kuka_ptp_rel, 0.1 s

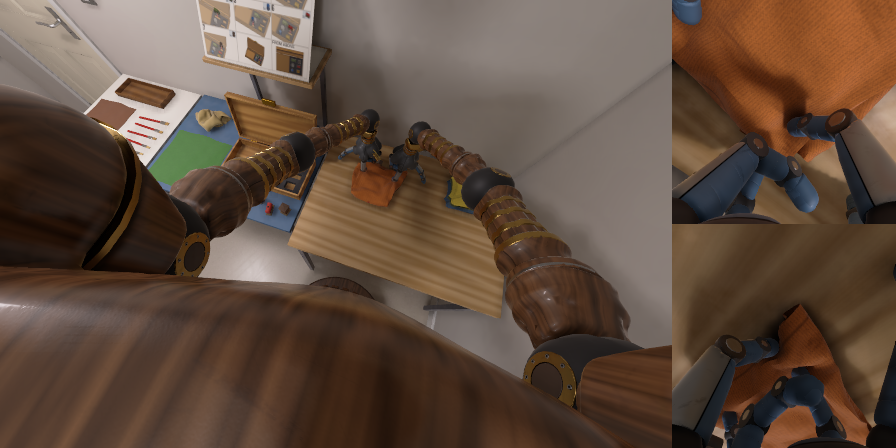R joints 7 58 -90 34 75 -62 -149, 796 -64 23, 0 8 -100, -100 2 1, 30, tips 0 -22 181, 140 0 161, -1 28 178, 26 0 113. L joints 8 51 -68 35 55 -68 24, 798 90 21, 0 -9 -100, -100 2 0, 22, tips 0 19 176, -26 0 114, 0 -23 179, -140 0 160. Torso joints 543. Base. Head 18 69. Camera 92 18 981, 34 11 -93, 31 -95 0

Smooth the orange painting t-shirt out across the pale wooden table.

R: GRIP(18.5)
R: SET_thumb({thumb_x 0.0, thumb_y 4.4, thumb_z -1.0})
R: SET_middle({middle_x -0.1, middle_y -1.4, middle_z -0.1})
L: GRIP(21.8)
